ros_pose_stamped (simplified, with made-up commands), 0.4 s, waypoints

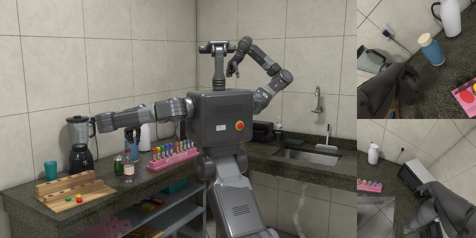R 392 -329 539, 0 0 -100, 100 0 0, 96, tips 15 -12 123, 21 106 124, 4 106 125, -13 107 122, -28 104 102. L 440 307 175, 1 0 -100, -91 -41 -1, 34, tips 15 -22 124, 24 -71 125, 6 -71 125, -10 -41 66, -22 -39 59. Base. Camera -1383 804 681, 90 -39 -19, -40 -92 -1
right_pose: {position: {x: 0.3916, y: -0.3288, z: 0.5393}, orientation: {x: -0.707, y: -0.708, z: 0.001, w: 0.001}}
right_gripper: {position: 0.0960}
right_thumb: {thumb_x: 0.0150, thumb_y: -0.0120, thumb_z: 0.1231}
right_index: {index_x: 0.0211, index_y: 0.1056, index_z: 0.1242}
right_middle: {middle_x: 0.0040, middle_y: 0.1063, middle_z: 0.1253}
right_ring: {ring_x: -0.0125, ring_y: 0.1067, ring_z: 0.1216}
right_little: {little_x: -0.0281, little_y: 0.1044, little_z: 0.1022}
left_pose: {position: {x: 0.4402, y: 0.3073, z: 0.1753}, orientation: {x: -0.841, y: 0.542, z: -0.004, w: 0.002}}
left_gripper: {position: 0.0337}
left_thumb: {thumb_x: 0.0147, thumb_y: -0.0225, thumb_z: 0.1241}
left_index: {index_x: 0.0240, index_y: -0.0712, index_z: 0.1250}
left_middle: {middle_x: 0.0060, middle_y: -0.0711, middle_z: 0.1253}
left_ring: {ring_x: -0.0098, ring_y: -0.0405, ring_z: 0.0657}
left_little: {little_x: -0.0216, little_y: -0.0391, little_z: 0.0595}
base: {forward: 0.0000, left: 0.0000, turn_left: 0.000}

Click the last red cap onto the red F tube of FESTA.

right_pose: {position: {x: 0.3908, y: -0.3282, z: 0.5397}, orientation: {x: -0.707, y: -0.708, z: 0.001, w: 0.001}}
left_pose: {position: {x: 0.3749, y: 0.4399, z: 0.1750}, orientation: {x: -0.892, y: 0.452, z: -0.006, w: 0.001}}
left_gripper: {position: 0.0336}
left_thumb: {thumb_x: 0.0148, thumb_y: -0.0222, thumb_z: 0.1242}
left_index: {index_x: 0.0240, index_y: -0.0709, index_z: 0.1249}
left_ring: {ring_x: -0.0098, ring_y: -0.0405, ring_z: 0.0650}
left_little: {little_x: -0.0214, little_y: -0.0386, little_z: 0.0597}
base: {forward: -0.0001, left: 0.0001, turn_left: 0.000}
